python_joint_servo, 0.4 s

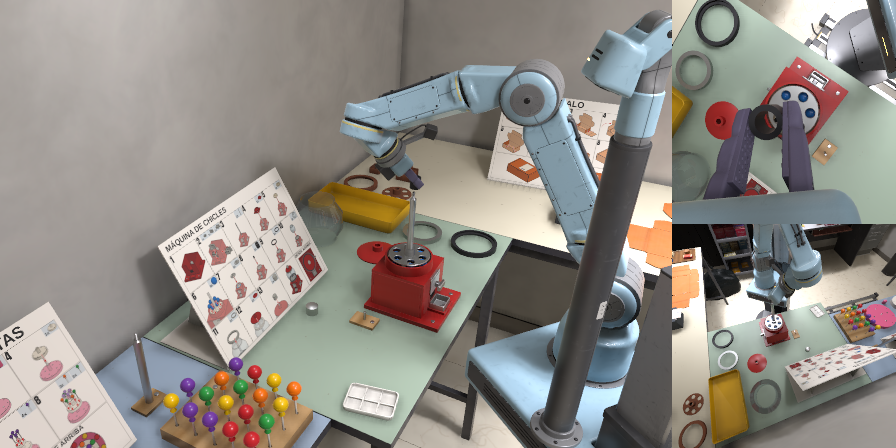R joints -40 24 3 91 -67 120 -76, 420 221 326, -7 -64 -76, -99 12 0, 23. Torso joints 510. Base. Camera -616 843 918, 80 -33 -50, -38 -92 0
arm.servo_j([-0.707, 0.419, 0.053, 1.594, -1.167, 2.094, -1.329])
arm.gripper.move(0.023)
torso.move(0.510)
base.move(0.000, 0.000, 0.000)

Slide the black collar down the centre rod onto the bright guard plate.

arm.servo_j([-0.689, 0.435, 0.077, 1.615, -1.147, 2.050, -1.281])
arm.gripper.move(0.000)
